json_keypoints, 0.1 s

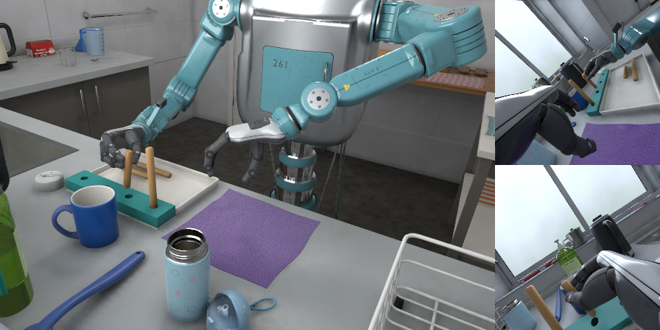R 602 -222 116, 65 74 -16, 76 -63 17, 10, tips 15 32 124, 21 57 125, 4 56 126. L 558 -3 115, 17 -29 -94, -51 79 -34, 60, tips 15 -9 125, 21 -85 125, 4 -84 125. Base. Camera 1188 282 479, -83 -33 -45, -38 92 4
{"right": {"points": [524.3, -311.0, 135.0, 591.1, -212.6, 113.2, 613.7, -231.4, 118.2], "thumb": [15.1, 31.6, 124.5], "index": [20.8, 56.6, 125.1], "middle": [4.4, 56.2, 125.8]}, "left": {"points": [537.1, 31.4, 228.5, 537.2, 28.3, 102.0, 578.0, -35.2, 129.0], "thumb": [15.2, -9.3, 124.5], "index": [21.1, -84.5, 125.5], "middle": [4.1, -84.3, 125.4]}, "base": [0.0, 0.0, 0.000]}

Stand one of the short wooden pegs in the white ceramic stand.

{"right": {"points": [517.9, -302.0, 125.7, 601.0, -215.6, 114.3, 614.3, -230.6, 115.1], "thumb": [15.4, 45.7, 119.9], "index": [20.1, 48.7, 122.7], "middle": [4.7, 51.3, 123.5]}, "left": {"points": [537.1, 31.4, 228.5, 537.2, 28.3, 102.0, 578.0, -35.1, 129.0], "thumb": [15.4, -9.0, 124.5], "index": [21.1, -84.4, 124.7], "middle": [4.1, -83.7, 125.3]}}
